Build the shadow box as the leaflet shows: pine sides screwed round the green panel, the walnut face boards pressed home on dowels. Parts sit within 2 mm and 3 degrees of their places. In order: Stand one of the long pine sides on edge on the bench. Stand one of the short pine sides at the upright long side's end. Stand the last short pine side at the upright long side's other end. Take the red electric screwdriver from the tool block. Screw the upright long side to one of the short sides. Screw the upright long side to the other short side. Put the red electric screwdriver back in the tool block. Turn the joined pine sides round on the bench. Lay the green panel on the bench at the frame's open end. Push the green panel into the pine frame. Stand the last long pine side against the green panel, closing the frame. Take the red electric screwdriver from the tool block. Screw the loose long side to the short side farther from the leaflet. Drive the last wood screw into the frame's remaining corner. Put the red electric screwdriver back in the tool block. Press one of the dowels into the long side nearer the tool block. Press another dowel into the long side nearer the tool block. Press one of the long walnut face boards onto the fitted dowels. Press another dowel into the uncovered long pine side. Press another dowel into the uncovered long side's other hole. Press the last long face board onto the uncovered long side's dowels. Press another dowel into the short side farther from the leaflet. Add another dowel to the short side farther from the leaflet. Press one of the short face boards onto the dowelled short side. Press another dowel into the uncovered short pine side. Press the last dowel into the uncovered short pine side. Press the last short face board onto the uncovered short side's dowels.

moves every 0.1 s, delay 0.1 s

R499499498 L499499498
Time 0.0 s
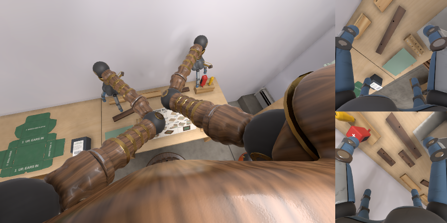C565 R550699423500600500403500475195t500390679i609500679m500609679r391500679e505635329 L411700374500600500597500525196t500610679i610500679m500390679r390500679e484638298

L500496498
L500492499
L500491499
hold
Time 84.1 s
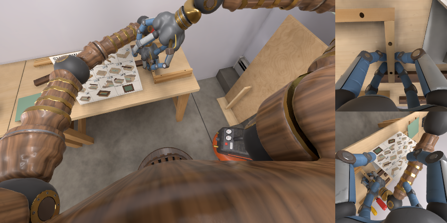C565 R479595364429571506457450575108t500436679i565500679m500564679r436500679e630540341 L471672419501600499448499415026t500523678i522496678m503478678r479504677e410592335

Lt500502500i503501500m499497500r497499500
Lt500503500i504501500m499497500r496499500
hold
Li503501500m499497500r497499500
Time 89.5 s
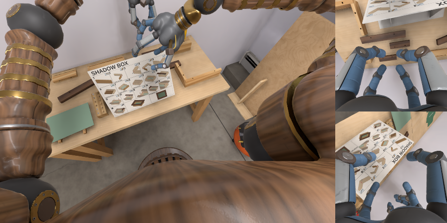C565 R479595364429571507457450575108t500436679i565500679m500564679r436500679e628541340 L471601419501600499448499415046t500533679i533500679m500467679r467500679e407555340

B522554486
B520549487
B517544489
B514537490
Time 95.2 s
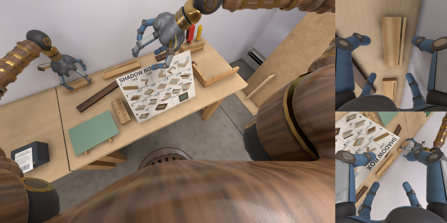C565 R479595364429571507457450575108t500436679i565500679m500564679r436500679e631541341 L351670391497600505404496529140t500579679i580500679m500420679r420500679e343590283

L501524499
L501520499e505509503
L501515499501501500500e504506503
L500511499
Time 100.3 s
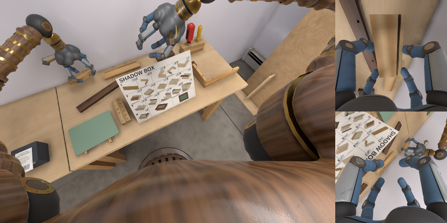C565 R480591371431572506455451575058t500462679i539500679m500540679r461500679e630541342 L374652392512599497401512509088t500549678i562498678m503442678r451502678e347585291

R501494508500500499500t500500499i498500500m500497500r502500500 L548474502493488490500e514499520
R501495508 L548475502493488490500e514498520
R501495509m500499500 L548474503493488489500e515501519
R500495508500500499500 L547475503493488489500e515502518
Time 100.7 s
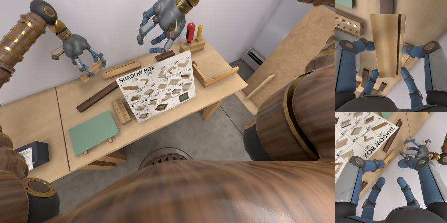C565 R480590375432573506455452575055t500463679i538500679m500538679r462500679e629540343 L393642393526596491404525492088t500549678i562499678m503442678r451502678e350584297

R499496509 L547476502494488490500i483511497m490518496e513501516
R499497509501501499500 L547475502494488490500e513502515
R498498508 L547475502493488489500e514504515
R497498508500500499500 L548475502494488489500i482512496m489518496r515489495e513503514
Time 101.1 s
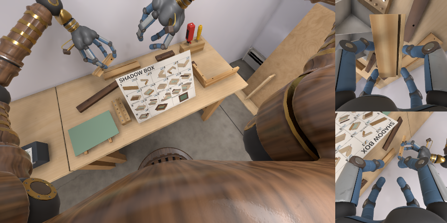C565 R480588379433574506455452575055t500463679i537500679m500537679r463500679e627540344 L414631394542590488412537471089t500549678i562499678m503442678r451502678e355584302

R496500508 L547475502494488490500
R495502507500500499500 L546475502494489490500
R494505505 L546476502494488489500
R493506503 L547476501494488489500e511506509
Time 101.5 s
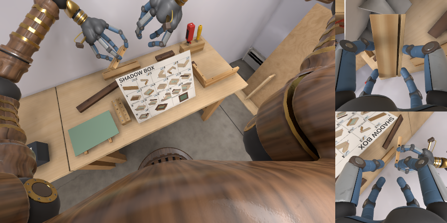C565 R477589383434575506454453575055t500463679i537500679m500537679r463500679e624540347 L435620396556582489425545452089t500549678i562499678m503441678r451502678e360586307

R493506501 L545476501494489490500e510504508
R494505499 L538479501495490491500e510505508
R495504499 L529484500496492493500t501488496m488518495r514488495e508505506
L515490500498496496500
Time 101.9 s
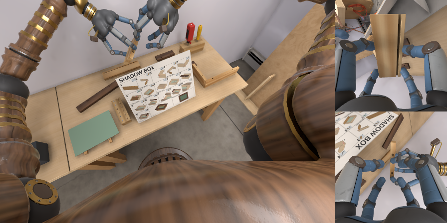C565 R474592384434575506454453575055t500463679i537500679m500537679r463500679e621541349 L455610397569572493442549435089t500549678i562499678m503441678r451502678e364588310

R499500498 L505496499500499498500
hold
L499500498t501488496m487518495r515488495
hold
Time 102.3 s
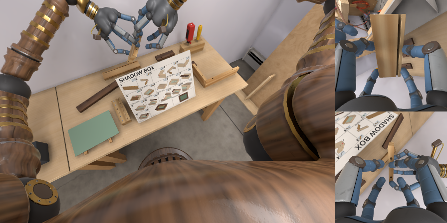C565 R474592384434575506454453575055t500463679i537500679m500537679r463500679e621541349 L457609397570571494443550435089t500549678i562499678m503441678r451502678e365589311

hold
R500499499
R499499500 L499500498
hold
L499499498
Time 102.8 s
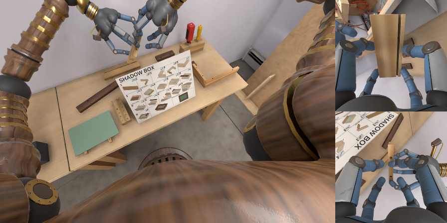C565 R474592384434575506454453575055t500463679i537500679m500537679r463500679e621541350 L456610397570571494443550435089t500549678i562499678m503441678r451502678e364589310

hold
hold
R495506499
R489513500e488503509
R484517500
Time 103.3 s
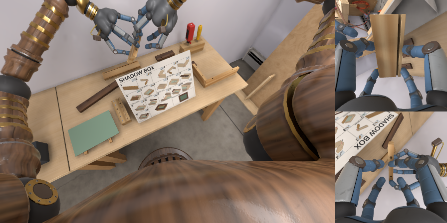C565 R473594385434575506454453575055t500463679i537500679m500537679r463500679e618541351 L456609397570571494443550435089t500549678i562499678m503441678r451502678e364589310

R483518500
R484518501500500500500
R485517501i499504500
R488513500
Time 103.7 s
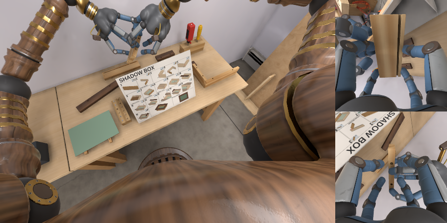C565 R467601385434575505453453575055t500463679i538498679m500537679r463500679e614544355 L456610397570571494443550435089t500550678i562499678m503441678r450502678e364589310

R491509499e488502507
Ri500499500
R499500498
R500499498
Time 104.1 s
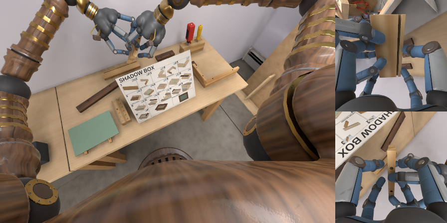C565 R463606386434575505453453575055t500463679i538500679m500537679r463500679e611545357 L456609397570571494443550435089t500550678i562499678m503441678r450502678e364589310

hold
Rt500502501i496500500m500497500r503500500
Rt500504501i494500500m500495500r505500500
Rt500505500i494500500m500495500r505500500
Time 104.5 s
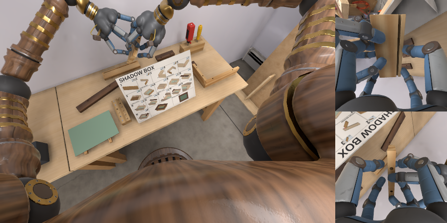C565 R463606386434575506453453575051t500464679i535500679m500535679r465500679e610545357 L456609397570571494443550435089t500550678i562499678m503441678r450502678e364589310

Rt500506500i494500500m500495500r506500500
Rt500506500i494500500m500495500r506500500
Rt500506500i494500500m500495500r506500500
Rt500506500i493500500m500494500r506500500
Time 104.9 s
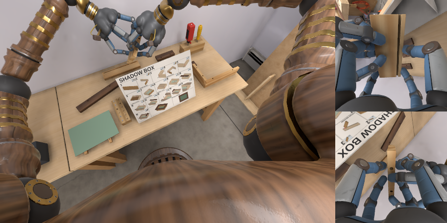C565 R463606385434575506453453575037t500472679i528500680m500529679r472500679e610545357 L456609397570571494443550435089t500550678i562499678m503441678r450502678e364589310

Rt500506500i493500500m500494500r506500500
Rt500506500i498500499m500494500r506500500
Rt500502499i496500498m500498499r502500499
Rt500506496i488499494m500491495r509500495
Rt500511493i481499490m499484491r515501491
